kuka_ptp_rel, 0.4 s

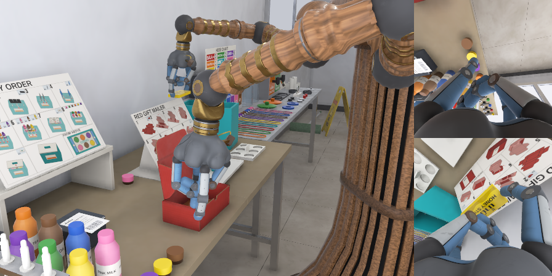R joints 87 97 -82 113 93 -92 59, 556 -557 1090, 8 -7 -99, 83 -54 11, 0, tips 0 35 114, 64 0 180, 0 -7 139, -66 0 180. L joints 59 108 -108 120 91 -61 56, 615 294 960, 12 0 -99, -99 5 -12, 0, tips 0 -34 115, 30 0 190, 0 8 139, -47 0 179. Torso joints 301. Base. Camera 743 1130 1377, -17 -94 -29, -98 18 0

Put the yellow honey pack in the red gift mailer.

R: PTP_REL {A1 -6.13, A2 1.41, A3 0.14, A4 7.16, A5 1.41, A6 0.19, A7 14.76}
L: PTP_REL {A1 0.04, A2 0.06, A3 0.08, A4 0.03, A5 0.08, A6 -0.03, A7 -0.03}
L: SET_thumb({thumb_x 0.0, thumb_y -0.8, thumb_z 1.2})
